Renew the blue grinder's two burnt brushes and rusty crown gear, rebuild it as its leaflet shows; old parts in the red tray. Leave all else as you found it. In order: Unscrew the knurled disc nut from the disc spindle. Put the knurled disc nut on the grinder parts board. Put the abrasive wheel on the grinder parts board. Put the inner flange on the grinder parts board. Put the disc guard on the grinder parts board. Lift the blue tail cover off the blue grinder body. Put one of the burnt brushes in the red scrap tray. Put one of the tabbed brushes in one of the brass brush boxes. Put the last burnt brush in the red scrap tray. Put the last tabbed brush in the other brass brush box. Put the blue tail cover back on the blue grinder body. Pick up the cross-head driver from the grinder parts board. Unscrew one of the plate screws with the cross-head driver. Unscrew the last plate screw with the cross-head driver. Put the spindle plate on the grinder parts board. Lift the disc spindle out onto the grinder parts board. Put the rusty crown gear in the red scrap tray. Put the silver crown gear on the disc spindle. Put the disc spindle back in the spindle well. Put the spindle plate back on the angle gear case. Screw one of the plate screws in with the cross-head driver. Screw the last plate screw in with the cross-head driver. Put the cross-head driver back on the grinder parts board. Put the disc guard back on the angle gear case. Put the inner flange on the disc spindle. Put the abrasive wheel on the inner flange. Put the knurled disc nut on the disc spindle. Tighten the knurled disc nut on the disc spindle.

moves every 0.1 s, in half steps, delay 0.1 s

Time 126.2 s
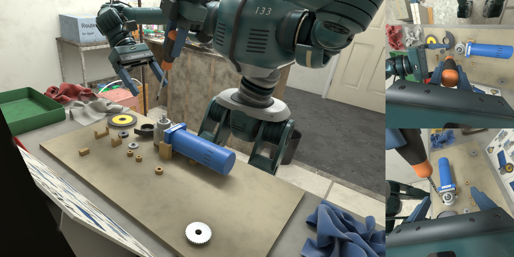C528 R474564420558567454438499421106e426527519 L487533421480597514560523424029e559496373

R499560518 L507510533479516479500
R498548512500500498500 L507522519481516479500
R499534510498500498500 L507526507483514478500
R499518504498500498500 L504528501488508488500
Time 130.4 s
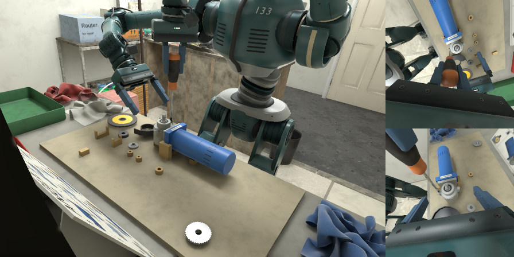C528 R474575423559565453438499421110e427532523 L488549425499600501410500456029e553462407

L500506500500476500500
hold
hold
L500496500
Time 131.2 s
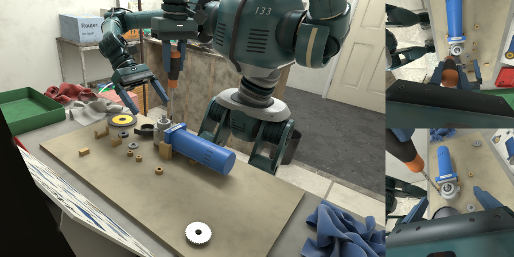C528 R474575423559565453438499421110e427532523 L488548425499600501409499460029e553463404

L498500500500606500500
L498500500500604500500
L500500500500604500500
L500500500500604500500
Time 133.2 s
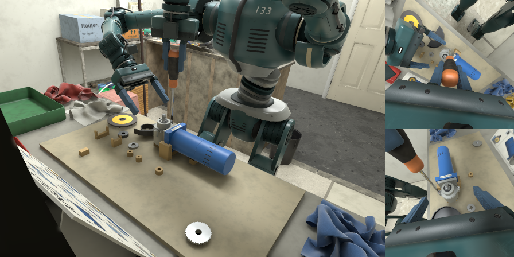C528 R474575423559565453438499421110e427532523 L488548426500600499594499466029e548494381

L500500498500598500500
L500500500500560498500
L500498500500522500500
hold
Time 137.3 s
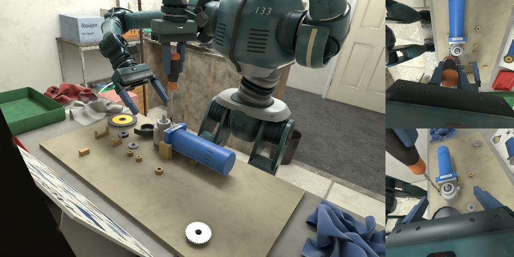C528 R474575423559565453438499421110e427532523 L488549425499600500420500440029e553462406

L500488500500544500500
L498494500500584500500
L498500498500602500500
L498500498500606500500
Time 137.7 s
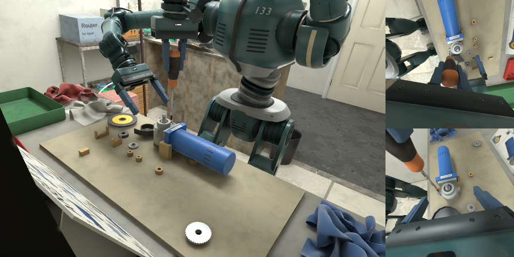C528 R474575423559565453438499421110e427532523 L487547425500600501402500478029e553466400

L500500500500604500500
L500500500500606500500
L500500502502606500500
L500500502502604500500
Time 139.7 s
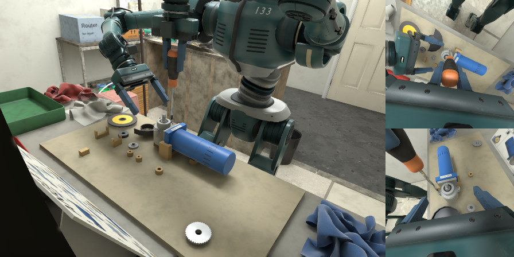C528 R474575423559565453438499421110e427532523 L488547426500600499579499439029e547498380

L500500502500560500500
L500500500500522500500
hold
hold
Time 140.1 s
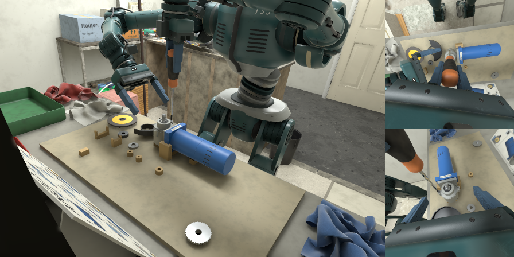C528 R474575423559565453438499421110e427532523 L488547426499600499552499414029e547499380

L502502500
L502504498
L502510498
L500512500500492500500
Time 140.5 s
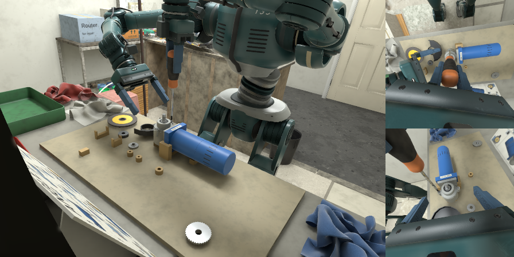C528 R474575423559565453438499421110e427532523 L488549425499600499552500414029e547500379

L500508500500456500500e501488504
L500504500500416498500
L500504500500396498500
L500504500500394498500
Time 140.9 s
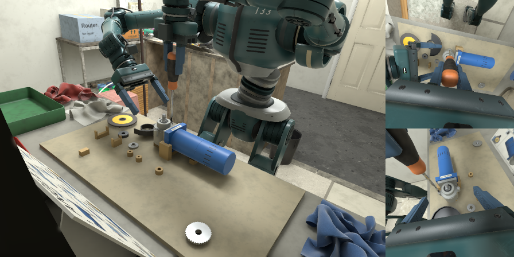C528 R474575423559565453438499421110e427532523 L488549426500600499588500452029e548497380

L500504500500394498500
L500504500500394498500
L500504500500392498500e505472509
L500504500500392498500
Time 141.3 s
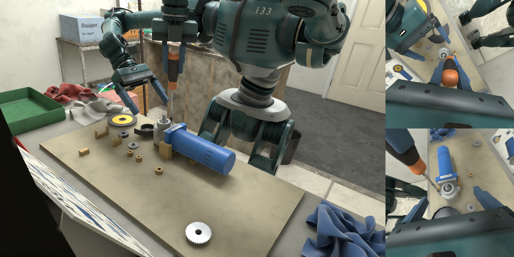C528 R474575423559565453438499421110e427532523 L487549426501600500595499530029e549492381

L500504500498394498500
L500504500500394500500
L500504498500394500500
L500504498500392500500e504470516
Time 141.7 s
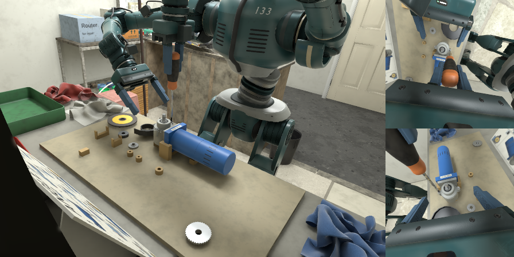C528 R474575423559565453438499421110e427532523 L487549425501600500546499589029e550487383

L500504498500392498500
L500506500500394498500
L500504500498394500500
L502504500498392500500
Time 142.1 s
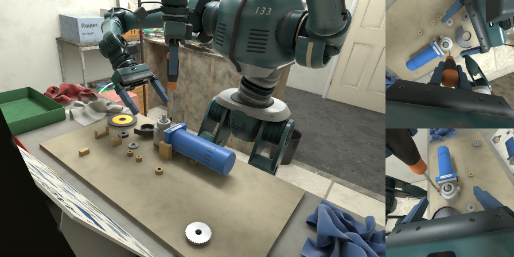C528 R474575423559565453438499421110e427532523 L487549425501600501477499597029e550482386

L500506498500392500500e506466523
L500506498500392500500
L500504498500394500500
L500504500500394500500
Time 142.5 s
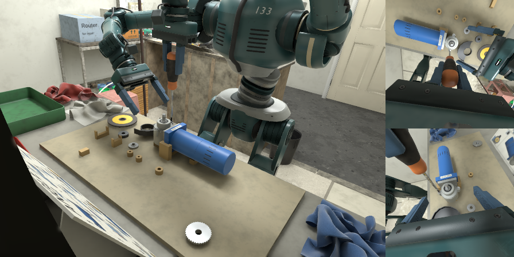C528 R474575423559565453438499421110e427532523 L487549424500600502409499542029e552473392

L500504500498394500500
L500504500498392500500
L500504500500392500500
L500504498500400500500
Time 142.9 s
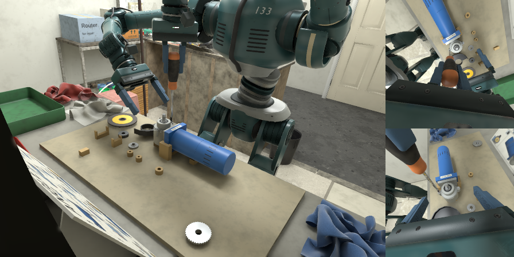C528 R474575423559565453438499421110e427532523 L488549424499600501407500464029e553467399

L500504500498438500500
L500504500498478500500
hold
hold
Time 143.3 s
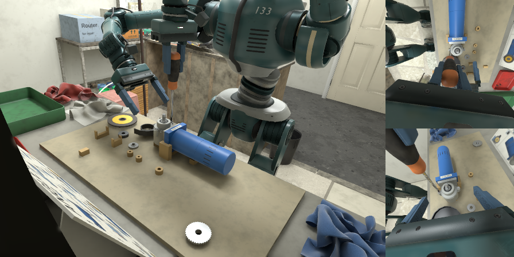C528 R474575423559565453438499421110e427532523 L488549425499600501420500440029e553464402

L500496498
L500486500500506500500
L500486500498544500500
L500494500498584500500
L498500500500602500500
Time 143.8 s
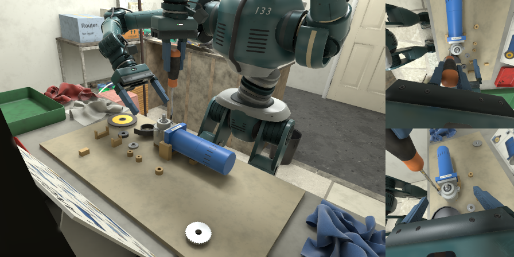C528 R474575423559565453438499421110e427532523 L488547425499600500408499460029e553466399

L498500498502604500500
L498500500500606500500e496530470
L498500500500606500500
L500500502500604500500
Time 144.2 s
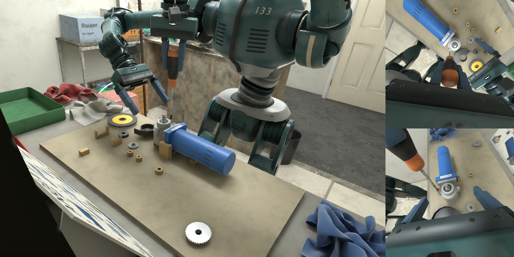C528 R474575423559565453438499421110e427532523 L487547425500600501407499537029e552474392

L500500500500606500500
L500500500500606500500
L500500502500606500500e495526482
L500500502500604500500
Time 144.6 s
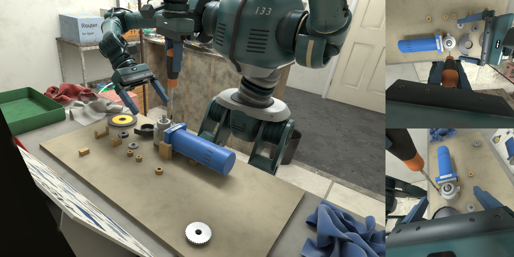C528 R474575423559565453438499421110e427532523 L487547425501600501453500588029e551479388

L500500500500606500500
L500500500500606500500
L500500500500604500500
L500500502500606500500e494524489
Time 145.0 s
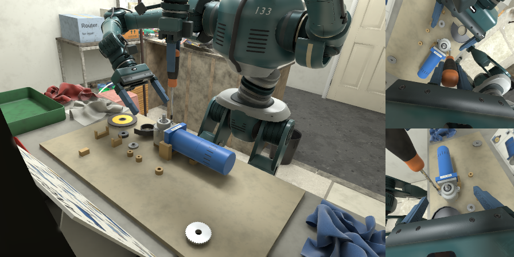C528 R474575423559565453438499421110e427532523 L487547425501600500531500595029e550485384

L500500502500606500500
L502500500500606500500
L502500500500606498500
L502500500500606498500
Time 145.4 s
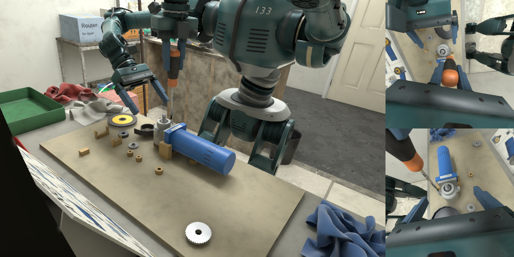C528 R474575423559565453438499421110e427532523 L488547426501600499590500544029e549491381

L502500500500606500500e497518494
L502500500500606500500
L500498500500604500500
L500500500500604498500
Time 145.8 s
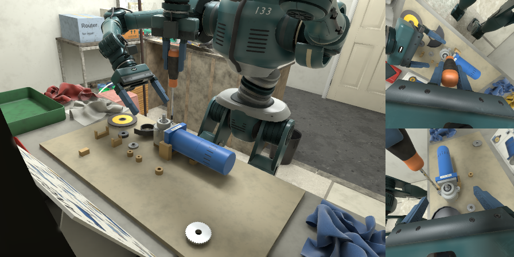C528 R474575423559565453438499421110e427532523 L488547425500600498590499456029e548497380

L500500500500598500500
L500502500500562500500
L500500500500522500500
hold
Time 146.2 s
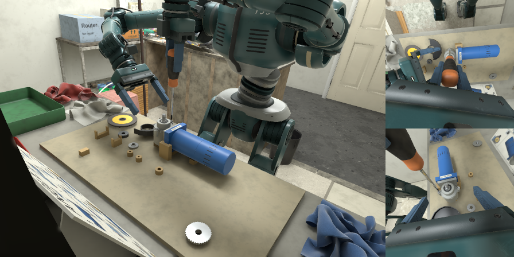C528 R474575423559565453438499421110e427532523 L488547425499600499552499415029e547500379

hold
L500500502500500500500
L498500502
hold
hold
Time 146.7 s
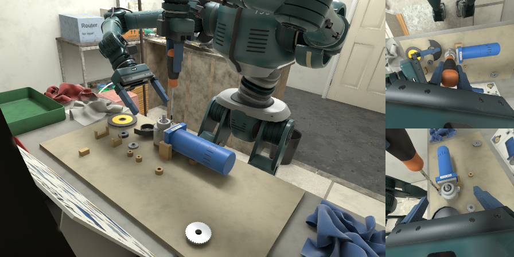C528 R474575423559565453438499421110e427532523 L488547426499600499552499414029e547500379

hold
L500500502
L500504502
L500510502
L500512500500492500500
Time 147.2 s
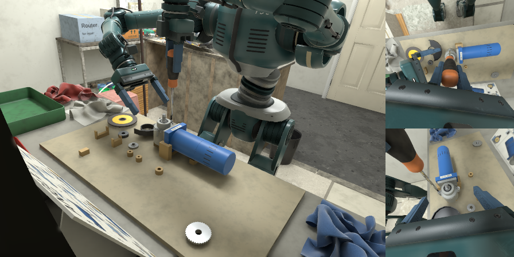C528 R474575423559565453438499421110e427532523 L488548426499600499552499415029e546501379

L500508500500456500500
L500504502500416500500e503484504
L500504502500398500500
L500504502502394500500
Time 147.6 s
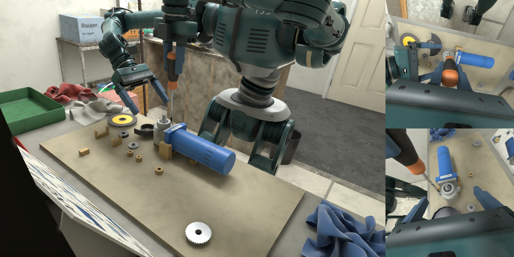C528 R474575423559565453438499421110e427532523 L488549426500600498588499452029e547498380

L500504500502394500500e505478505
L498504500502394500500
L500504502500392500500
L500504502500392500500
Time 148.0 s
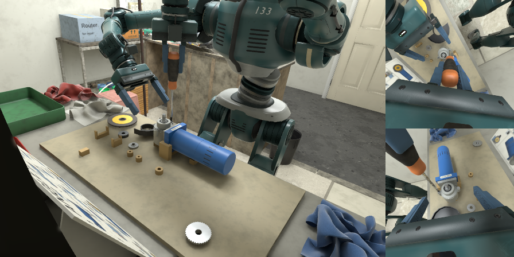C528 R474575423559565453438499421110e427532523 L487549426501600499595500530029e548493381

L500504500502394500500
L500504500502394500500e505474509
L500504500502392500500
L500504502500394500500
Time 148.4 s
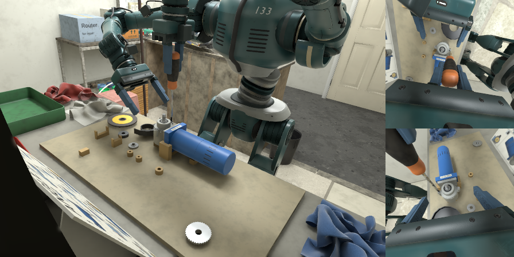C528 R474575423559565453438499421110e427532523 L487549426501600500545500589029e549487383

L498504502500394500500
L498504500502392500500
L500504500502394500500e507470517
L500504502502394502500
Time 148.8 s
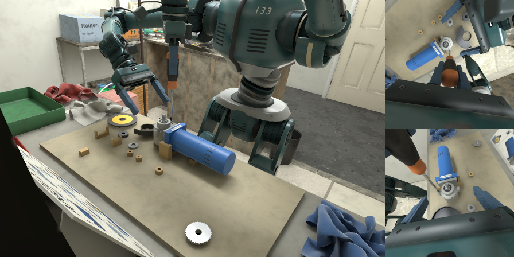C528 R474575423559565453438499421110e427532523 L487549425501600500477500597029e550484386

L500504502500392502500
L500504502500394500500
L500504502502394500500
L500504500502392502500
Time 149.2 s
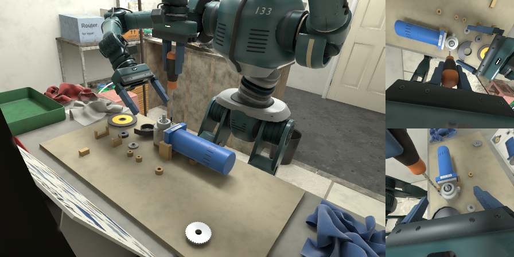C528 R474575423559565453438499421110e427532523 L487549425500600501409500542029e551475391

L500504502502394502500
L500504502500394500500
L500504502500392500500e502464540
L500504502500400500500
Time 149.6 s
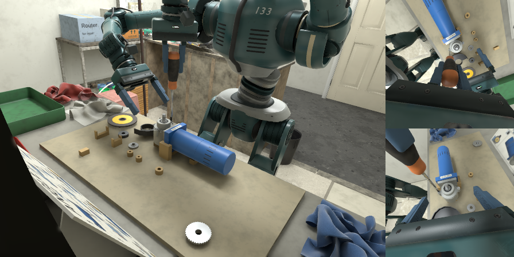C528 R474575423559565453438499421110e427532523 L488549425499600500407499464029e552468398

L500504502500438500500
L500504500502478500500
hold
hold
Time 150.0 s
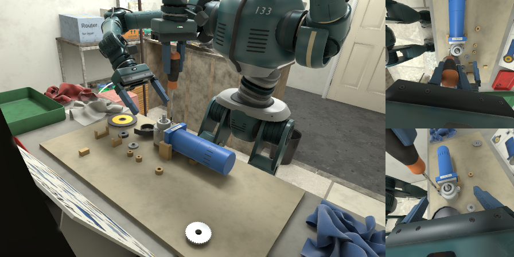C528 R474575423559565453438499421110e427532523 L488549425499600500420499440029e552466401

L500494502500500500500
L500488502500508500500
L500488500500544500500
L500494500500584500500
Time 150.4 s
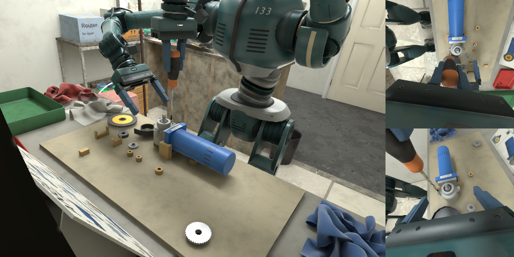C528 R474575423559565453438499421110e427532523 L488547425499600500413499451029e553466400

L500498498500602500500
L498500498500604500500
L498500500500606500500
L498500502500606500500
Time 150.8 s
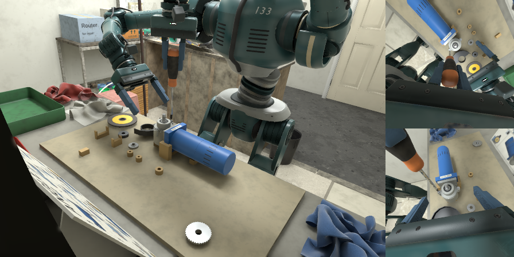C528 R474575423559565453438499421110e427532523 L487547425500600501404500528029e552473392

L498500502500606500500
L500500500502604500500
L500500500502604500500
L500500502500606500500e494524487
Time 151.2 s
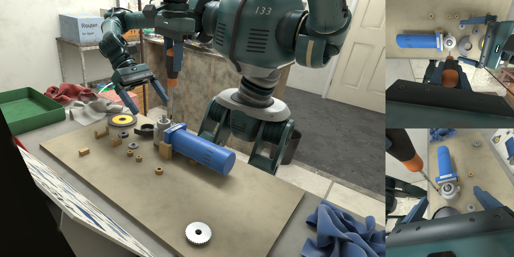C528 R474575423559565453438499421110e427532523 L487547425501600501453499588029e551481387

L500500502500606500500
L500500502500606500500
L500500500500606500500
L500500500500606500500
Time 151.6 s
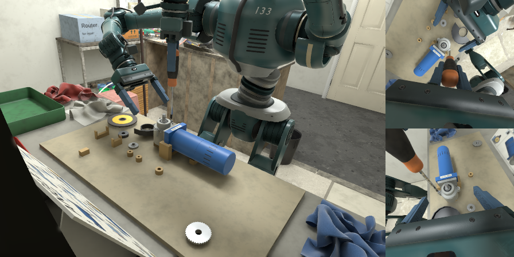C528 R474575423559565453438499421110e427532523 L487547426501600500531499595029e549487384

L500500502500606500500
L500500502500606500500e497520492
L502500500500604500500
L502498500500606500500
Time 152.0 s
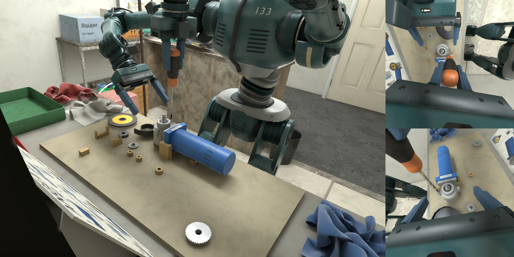C528 R474575423559565453438499421110e427532523 L487547426501600499590500544029e548492382

L502500500500606500500
L500500500500606500500
L500500502500606498500
L500500500500604498500
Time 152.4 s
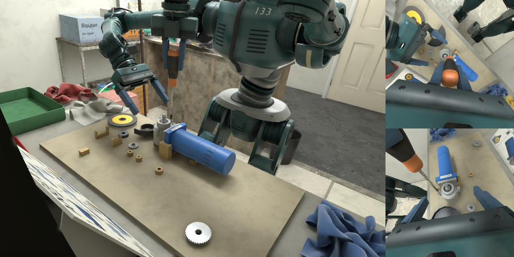C528 R474575423559565453438499421110e427532523 L488547426500600499594499466029e547498380

L500500500500606500500e497514496
L502500500500598500500
L502500500500560500500
L500500500500522500500
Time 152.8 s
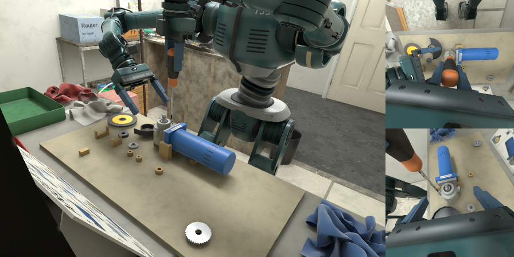C528 R474575423559565453438499421110e427532523 L488547426500600499554499416029e546501380

hold
hold
L500502498
L497504496
L498508498
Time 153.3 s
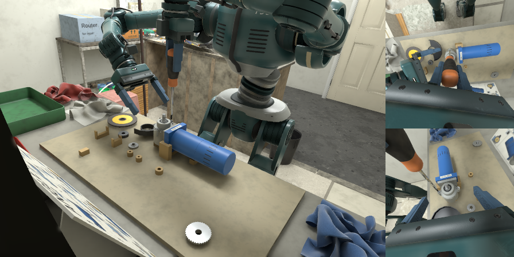C528 R474575423559565453438499421110e427532523 L488547426499600499552499415029e546501379

L498512500500494500500
L500510500500456500500
L500504500500416500500
L500502500500398502500
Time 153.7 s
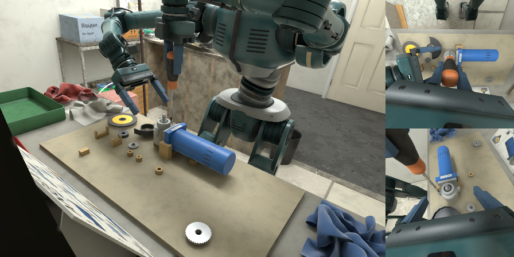C528 R474575423559565453438499421110e427532523 L488549426500600499576499436029e546500380

L500502500500394500500
L498502500500392500500e505476505
L500504500500394500500
L500504502500394500500
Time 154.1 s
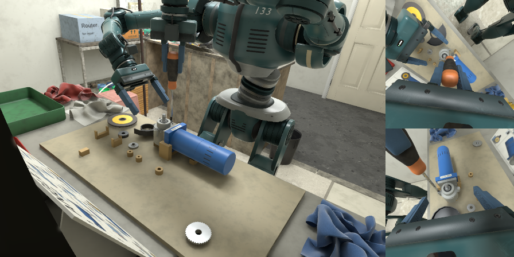C528 R474575423559565453438499421110e427532523 L487549426501600499599499511029e547496381

L500504502500394500500
L500504500500394500500
L498504500500396500500e505474509
L500504500500396500500
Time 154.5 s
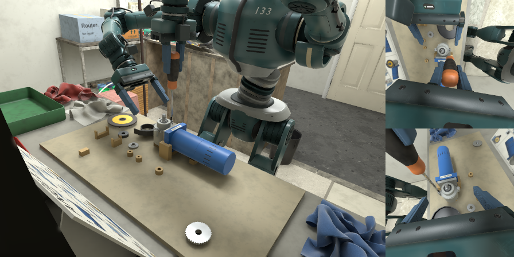C528 R474575423559565453438499421110e427532523 L487549426502600500562499579029e548491382

L500504500500394500500
L500504500500394502500
L500504500500394500500
L500504500500394500500
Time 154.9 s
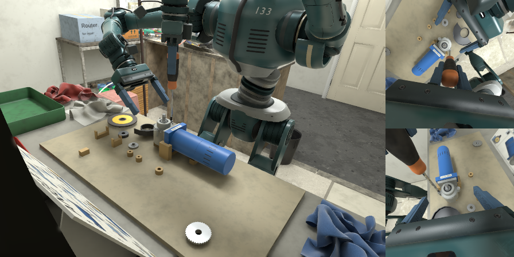C528 R474575423559565453438499421110e427532523 L487549425501600501486500599029e549485385

L500504500500394500500e507468517
L500504500500394500500
L500504500500394500500
L500504500500394500500
